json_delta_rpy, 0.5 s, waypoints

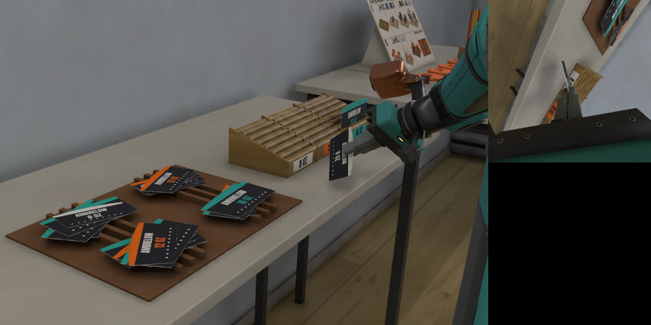R 385 -423 70, 83 -4 -56, 44 66 61, 0. Camera 16 602 430, 48 -81 -34, -86 -51 2

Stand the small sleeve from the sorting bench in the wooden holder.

{"arm": {"position": {"x": 45.6, "y": -11.4, "z": 26.5}, "rotation": {"roll": -25.9, "pitch": 31.3, "yaw": 29.1}}}
